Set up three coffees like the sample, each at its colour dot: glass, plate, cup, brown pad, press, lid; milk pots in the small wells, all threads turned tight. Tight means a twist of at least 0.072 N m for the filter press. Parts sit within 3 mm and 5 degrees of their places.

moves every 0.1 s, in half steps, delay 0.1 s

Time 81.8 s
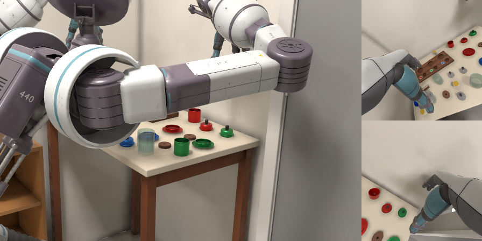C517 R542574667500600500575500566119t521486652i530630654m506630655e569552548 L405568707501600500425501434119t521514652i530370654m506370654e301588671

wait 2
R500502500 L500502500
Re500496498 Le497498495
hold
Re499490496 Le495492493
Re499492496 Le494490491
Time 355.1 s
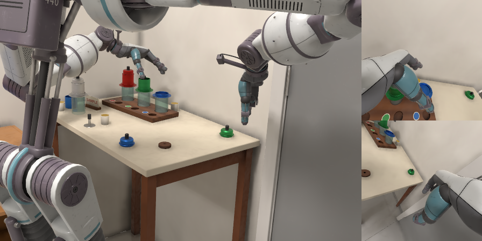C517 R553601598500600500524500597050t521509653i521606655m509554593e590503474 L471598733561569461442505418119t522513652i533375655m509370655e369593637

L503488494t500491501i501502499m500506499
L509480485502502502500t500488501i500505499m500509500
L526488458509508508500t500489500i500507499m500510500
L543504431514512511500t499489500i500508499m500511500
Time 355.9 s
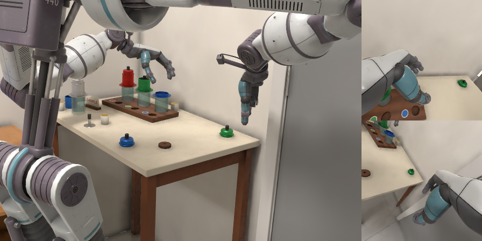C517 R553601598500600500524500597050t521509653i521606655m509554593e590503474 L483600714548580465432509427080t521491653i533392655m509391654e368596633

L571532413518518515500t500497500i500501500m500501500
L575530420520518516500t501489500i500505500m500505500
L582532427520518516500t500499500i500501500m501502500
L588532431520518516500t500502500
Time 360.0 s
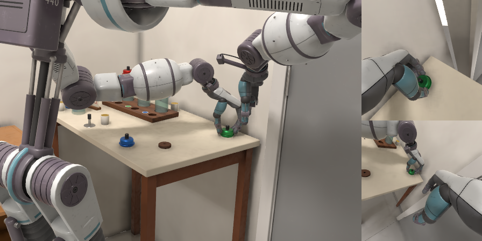C517 R553601598500600500524500597050t521509653i521606655m509554593e590504474 L548637671500600500405500467040t521474653i534414655m509413654e414594632

L493470507
R500500500 L476448522
L456440541
L437442558
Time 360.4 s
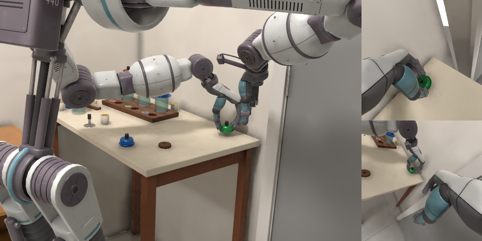C517 R553601598500600500524500597050t521509653i521606655m509554593e590504474 L546632673500600500405500467040t521474653i534414655m509413654e413593634

L427452568
L422460573
L422460573
L422462573
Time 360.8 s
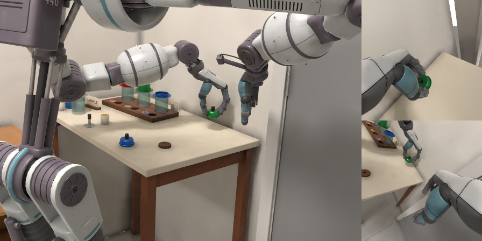C517 R553601598500600500524500597050t521509653i521606655m509554593e590504474 L530620687500600500405500467040t521474653i534414655m509413654e399589643

L422464573
L422464573
L419464575
L420464573
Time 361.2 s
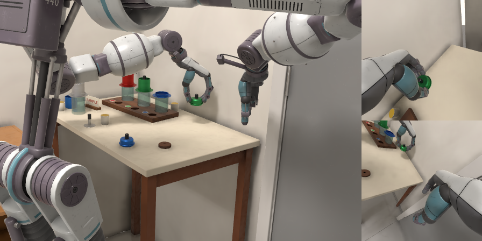C517 R553601598500600500524500597050t521509653i521606655m509554593e590504474 L516614700500600500405500467040t521474653i534414655m509413654e390586647

L422462573
L422462573
L422464573
L422466573
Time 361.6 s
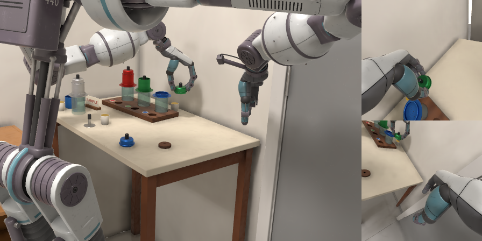C517 R553601598500600500524500597050t521509653i521606655m509554593e590504474 L500606715500600500405500468040t521474653i534414655m509413654e380580652

L422464573
L421462575
L419462575t502488498m499506499
L420464573
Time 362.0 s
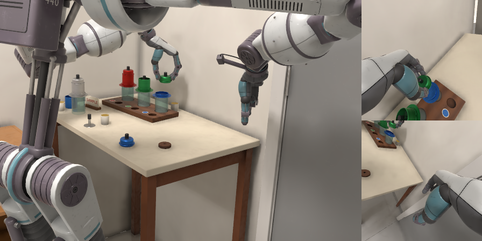C517 R553601598500600500524500597050t521509653i521606655m509554593e590504474 L483599729500600500405500468040t521474653i534414655m509413654e372574657

L422468573
L424484572
L432504563
L454522540
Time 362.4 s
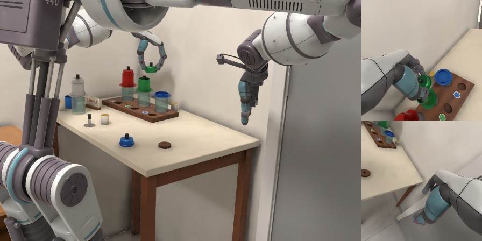C517 R553601598500600500524500597050t521509653i521606655m509554593e590504474 L467593744500600500405500468040t522474653i534414655m509414655e366567660

L480526519
L497520504
hold
hold
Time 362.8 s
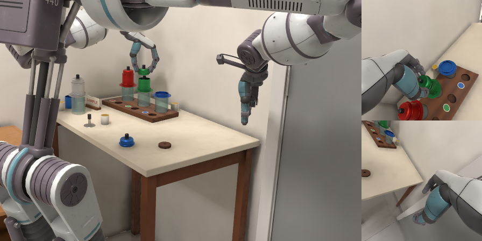C517 R553601598500600500524500597050t521509653i521606655m509554593e590504474 L461597749500600499405500468040t522474653i534414655m509414655e365567660

hold
L500502500
hold
hold
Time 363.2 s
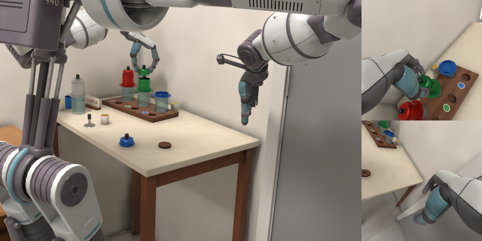C517 R553601598500600500524500597050t521509653i521606655m509554593e590504474 L461597749500600500405500467040t522474653i534414655m509414655e365567660

hold
L502500500
hold
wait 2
L500508502508500501500
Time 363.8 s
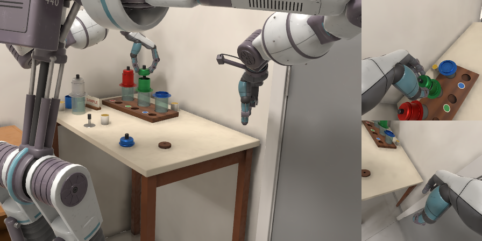C517 R553601598500600500524500597050t521509653i521606655m509554593e590504474 L461597749500600500405500467040t522474653i534414655m509414655e365567660

L501516504515500505500
L502520500519500507500
L505516497517500505500
L503514494511500504500e485504493
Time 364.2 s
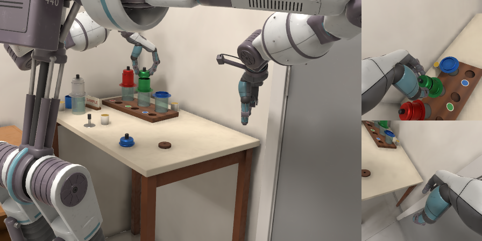C517 R553601598500600500524500597050t521509653i521606655m509554593e590504474 L462600750497599509406500467040t522474653i534414655m509414655e363568659

L501512496
L500506498
L501506494498500498500
L501504496492500497500
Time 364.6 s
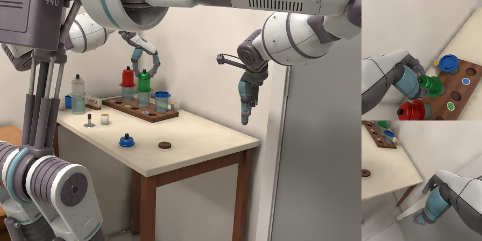C517 R553601598500600500524500597050t521509653i521606655m509554593e590503474 L462602750495599513406500467040t522474653i534414655m509414655e362569658

L498502502487500496500
L499502508483500495500
L499506508485500495500
L499506506489500496500
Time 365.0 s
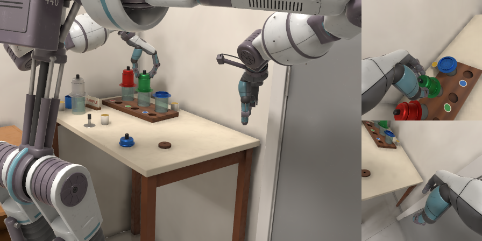C517 R553601598500600500524500597050t521509653i521606655m509554593e590504474 L462603750499600504406500467040t522474653i534414655m509414655e363569659

L500506502
L500504500498500500500
L500504498
Lt500488498i499507498m501505498
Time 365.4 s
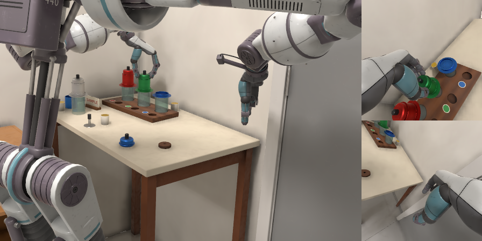C517 R553601598500600500524500597050t521509653i521606655m509554593e590503474 L462604750500600500406500467040t522474653i534414655m509414654e365568660

L500504498
hold
hold
L500502498500498500500t501491498i499505499m500504499
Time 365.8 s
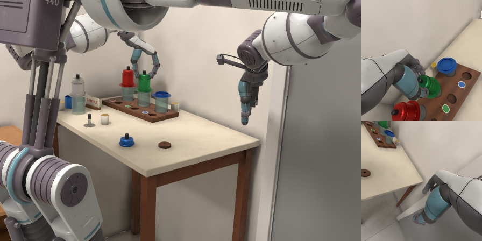C517 R553601598500600500524500597050t521509653i521606655m509554593e590504474 L462604750500600500406500467040t521474653i534414654m510413654e365568659

Lt500497500i500502500m500502500
L500502500t501500500i500499500m500499500
Lt500501500
Li500499500m500499500
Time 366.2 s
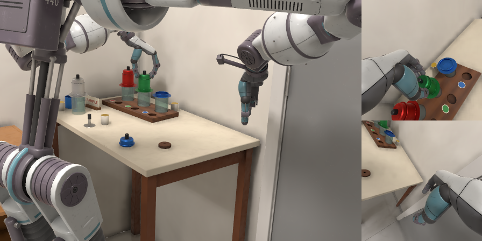C517 R553601598500600500524500597050t521509653i521606655m509554593e590504474 L462604750500600500406500466043t521476653i534413654m510412654e365568659

L500500500t500501500i500499500m500499500
L500498500t500503500i500497500m500497500
L500494500t500507500i500492500m500492500
L500482500t500509500i500489500m500490500
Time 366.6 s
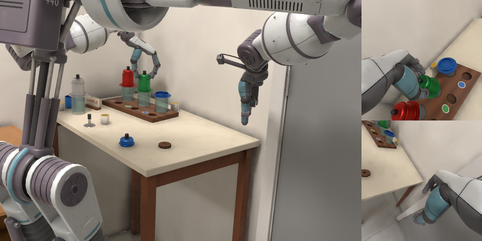C517 R553601598500600500524500597050t521509653i521606655m509554593e590504474 L462604750500600500406500466047t521477653i534411654m510410654e365568659

L498464500500498500500t500510500i500488500m500488500
L488436500500496500500t500510500i500488500m499489500
L474418499500492500500i500491500m499491500
L447420501500480500500
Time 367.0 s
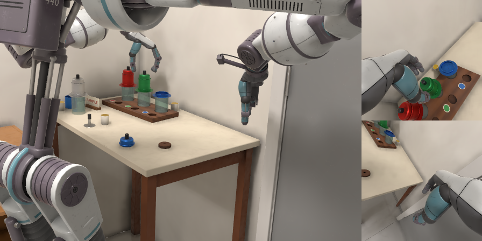C517 R553601598500600500524500597050t521509653i521606655m509554593e590504474 L461595750500600500406500465073t521489653i534396655m509396654e364566660

L423440498498468500500
L405474497498460500500
L397498496498460500500
L395514495500460500500
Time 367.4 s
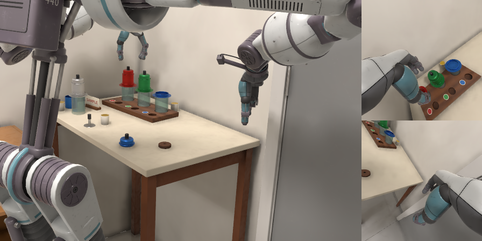C517 R553601598500600500524500597050t521509653i521606655m509554593e590504474 L445584749501600500417500445079t521492653i534393655m509392654e351564658

L395518497500460500500
L397520498500460500500
L395520497500460502500
L397520496500460502500
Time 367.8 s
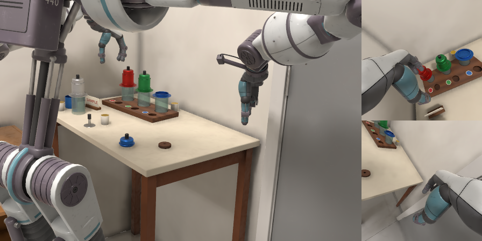C517 R553601598500600500524500597050t521509653i521606655m509554593e590504474 L424588748501600500435501424079t521492653i534393655m509392654e333565650

L397520496500460502500
L397522496500460500500
L397524498500460500500
L401534496500462502500
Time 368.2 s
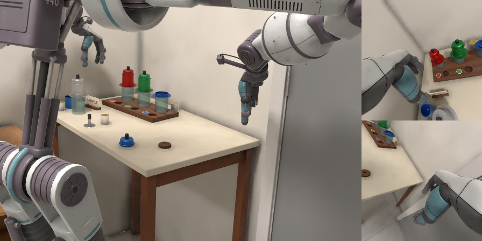C517 R553601598500600500524500597050t521509653i521606655m509554593e590504473 L403592747501600500460501409079t521492653i534393655m509392654e319564640

L407548497500462502500
L425568497500460502500
L442584498500460502500
L465596500500470502500
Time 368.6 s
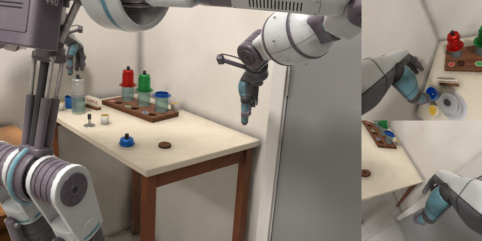C517 R553601598500600500524500597050t521509653i521606655m509554593e590504474 L385603746501600500486500401079t521492653i534393655m509392654e310565631

L484598501500480502500
L496582499
L500554498
L502524500
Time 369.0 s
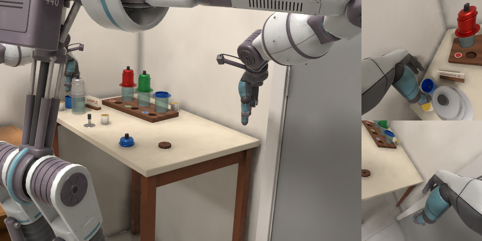C517 R553601598500600500524500597050t521509653i521606655m509554593e590504474 L381621746500600500499500400079t521492653i534393655m509392654e313573626

L502510498500500500500
hold
hold
L500502500
L498508502t500495500i500504500m500503500
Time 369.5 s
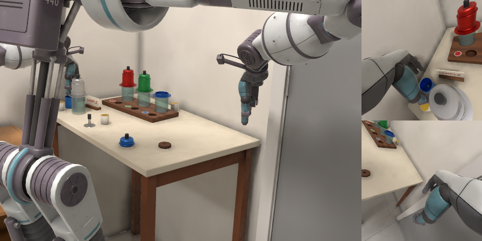C517 R553601598500600500524500597050t521509653i521606655m509554593e590504474 L382622746501600500499500400079t521492653i534393655m509392654e314574626

L498518502t500493500i500505500m500505500
L498530502i500505500
L498536502t500495500i500505500m500505500
L498536502t500496500i500505500m500505500
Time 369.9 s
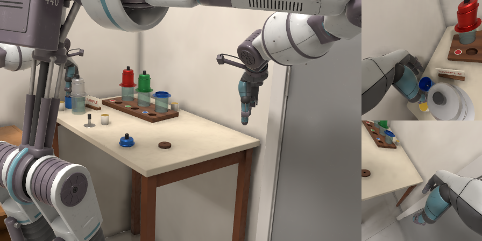C517 R553601598500600500524500597050t521509653i521606655m509554593e590504474 L381625746501600499499499400069t521486653i534397655m509397654e314575625

L500534502i500505500m500505500
L500526500t500497500i500505500m500505500
L500518500t500497500i500505500m500505500
L500510502t500496500i500505500m500505500
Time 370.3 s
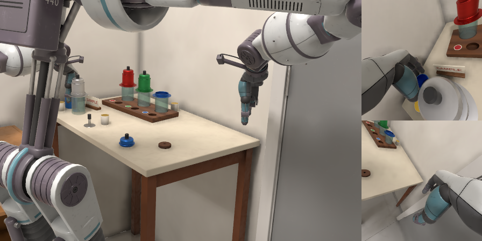C517 R553601598500600500524500597050t521509653i521606655m509554593e590504474 L381633747501600499498499400058t521482653i534404655m509403654e316577624

Lt500496500i500505500m500505500
L500500500t500496500i500505500m500505500
Lt500496500i500505500m500505500
Lt500496500i500505500m501505500
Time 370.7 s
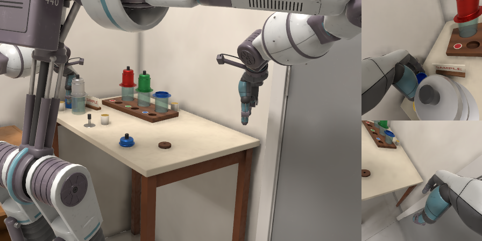C517 R553601598500600500524500597050t521509653i521606655m509554593e590504474 L381634747500600499499499400049t521478653i534409655m509409654e316578624

Lt500499500i500501500m501500500
Lt501494499i499502499m500501499
Lt501489498i499503499m500503498
Lt501487498i499505499m499505498
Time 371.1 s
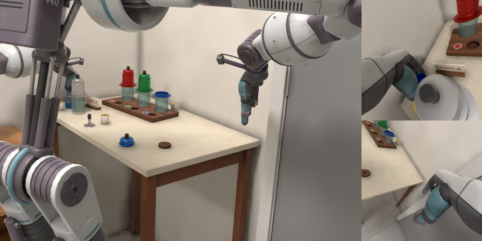C517 R553601598500600500524500597050t521509653i521606655m509554593e590504474 L381633747500600500499500400047t521478653i534410655m509410655e316578624

Lt501489498i499506499
Lt501489498i499507499m500506499
hold
hold
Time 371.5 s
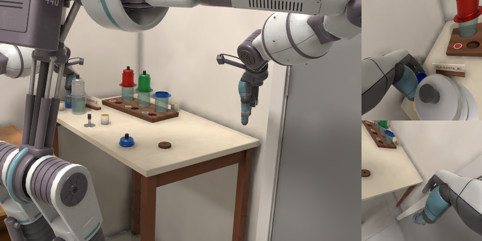C517 R553601598500600500524500597050t521509653i521606655m509554593e590504474 L381634747500600500499500400045t522476653i534410654m509410654e316578624

hold
L500498500
hold
hold
hold
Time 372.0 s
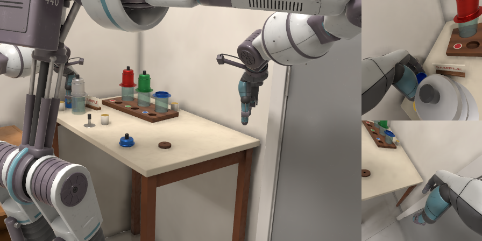C517 R553601598500600500524500597050t521509653i521606655m509554593e590504474 L381633747500600500499500400045t522476653i534411654m509411654e316578624

L500484500
L500466500e486482508
L498434502
L498410500
L502390500500502500500
